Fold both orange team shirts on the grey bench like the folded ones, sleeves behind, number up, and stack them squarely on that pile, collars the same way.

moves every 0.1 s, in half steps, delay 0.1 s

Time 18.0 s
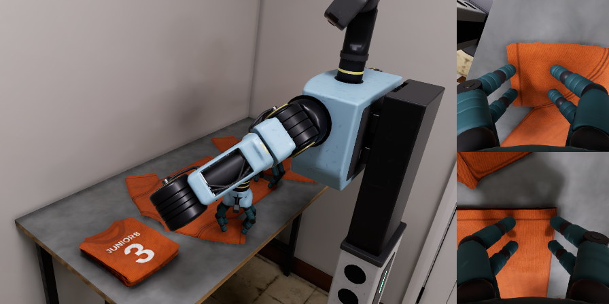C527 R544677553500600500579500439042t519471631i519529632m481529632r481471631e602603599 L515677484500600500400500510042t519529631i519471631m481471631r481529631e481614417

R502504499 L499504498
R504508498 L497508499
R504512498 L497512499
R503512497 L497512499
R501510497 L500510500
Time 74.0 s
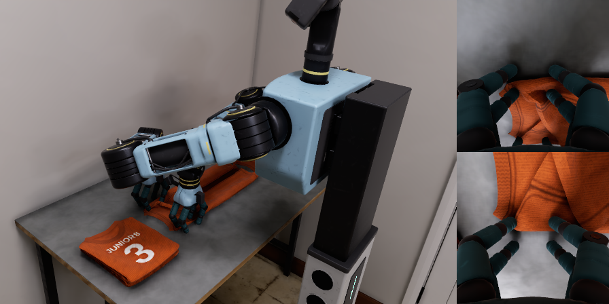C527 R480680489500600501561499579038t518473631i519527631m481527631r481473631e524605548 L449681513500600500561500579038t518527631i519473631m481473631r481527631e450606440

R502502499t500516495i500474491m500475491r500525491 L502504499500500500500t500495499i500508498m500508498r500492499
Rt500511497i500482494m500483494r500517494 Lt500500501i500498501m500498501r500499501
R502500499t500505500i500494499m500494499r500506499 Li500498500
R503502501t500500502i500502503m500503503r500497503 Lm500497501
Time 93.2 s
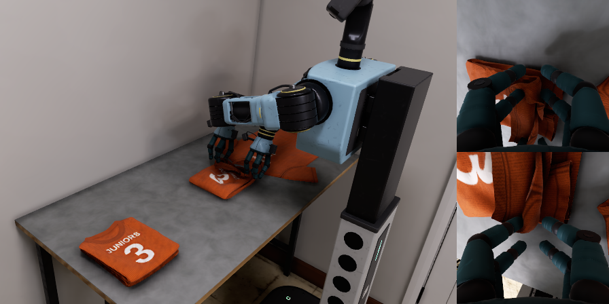C527 R533673556479594472557535574023t518480631i519520631m481518631r481482631e593603628 L500673582479594472557535574019t519518631i519483631m481480631r481519631e502603523

R498496495506500495500t500497500 L498496495506500495500t500504500
R498496495508500494500t500495500i500504500m500506500r500494500 L498496495508500494500t500506500i500494500m500495500r500505500
R498498495510500493500r500496500 L498496495510500493500t500504500
R498498496512500492500t500495500i500505500m500506500r500495500 L499498494511500491500t500505500i500495500m500495500r500506500
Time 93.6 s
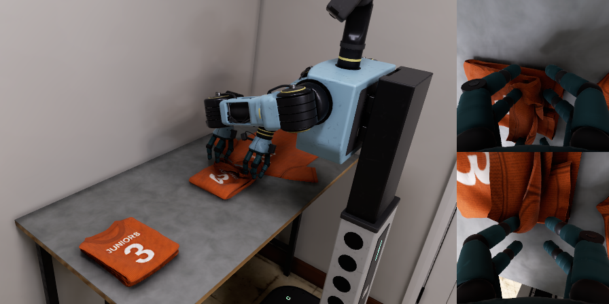C527 R533673556482595476558530576031t518476631i519523631m481523631r481476631e590603627 L500673581481595476558530576031t519524631i519476631m481476631r481523631e500603521

R498498496514500492500i500504500r500496500 L499498494513500490500i500496500m500496500
R498498495515500489500t500495500i500506500m500505500r500495500 L499498494513500490500t500505500i500494500m500495500r500506500
R498498495515500489500m500504500r500496500 L499498494515500489500t500504500m500496500
R498498495515500489500t500495500i500505500m500505500r500495500 L499498494515500489500t500505500i500494500m500495500r500505500
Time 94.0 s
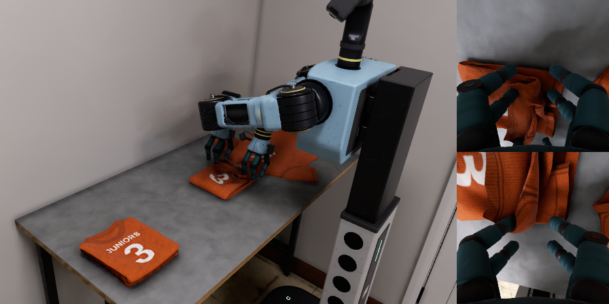C527 R532673556487598483559522577041t518471631i519529631m481529631r481472631e586602625 L500673581486598483559522577041t519529631i519471631m481471631r481529631e496603517

R498498496515500489500t500496500i500504500m500504500r500496500 L499500494515500489500t500504500i500496500m500496500
R498498496515500489500t500495500i500505500m500505500r500494500 L499498494515500489500t500505500i500495500m500494500r500505500
R498498496515500489500t500496500i500505500m500504500 L499498494515500489500t500504500i500496500
R498498495515500489500t500495500i500506500m500505500r500494500 L499498494515500489500t500505500i500495500m500494500r500506500
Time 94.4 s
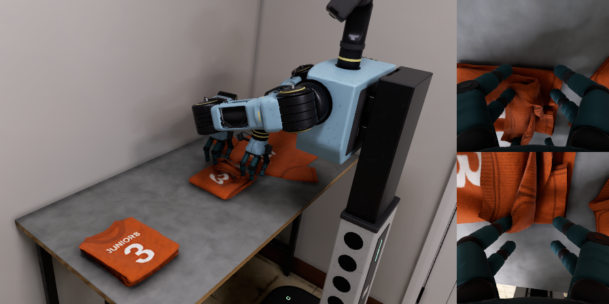C527 R532673556493599491560512579051t518466631i519533631m481533631r481467631e580601621 L500673580492599491561512579052t519534631i519466631m481466631r481534631e492604512

R498498495515500489500t500496500m500505500 L499498494515500489500t500504500i500496500
R498498496515500489500t500495500i500505500m500506500r500494500 L499498494515500489500t500505500i500494500m500494500r500506500
R498500496515500489500t500496500i500504500m500505500 L500498496515500489500t500504500
R497500497515500489500t500495500i500506500m500506500r500494500 L500498496515500489500t500505500i500494500m500494500r500506500
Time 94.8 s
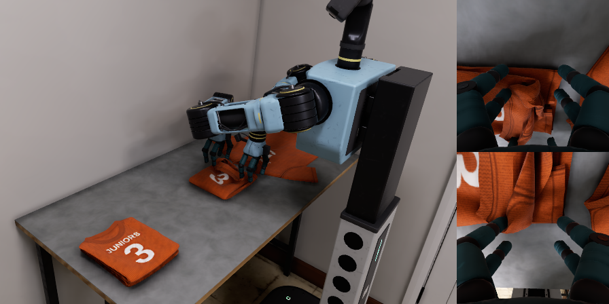C527 R531673555499600499561502579062t518461631i519539631m481539631r481461631e575601618 L499672580498600499561502579062t519539631i519461631m481461631r481539631e489605506

R498500496515500489500t500496500 L499500494515500489500t500504500
R498498496513500490500 L498498495513500490500
R498498496510500493500 L500498496509500491500
hold
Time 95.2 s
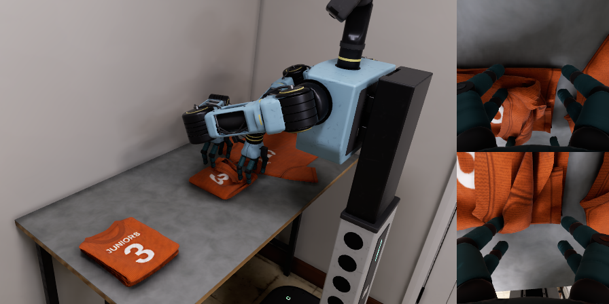C527 R531673555504600505561493579070t518457631i519543631m481543631r481457631e570600614 L499672579504600506561493579070t519544631i519457631m481457631r481543631e487606501

hold
hold
hold
hold
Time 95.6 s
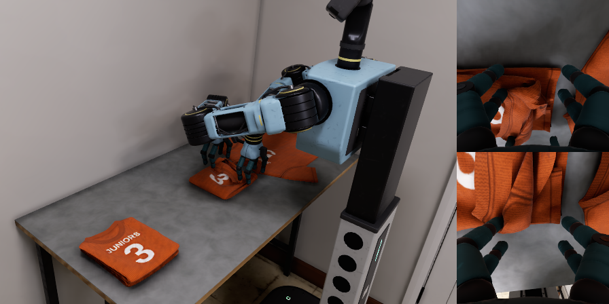C527 R531673555506599508561490579071t518457631i519544631m481544631r481456631e569600612 L499672579506600508561490579071t519544631i519456631m481456631r481544631e486606500

hold
R503500501 L503500501
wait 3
R502500499
hold
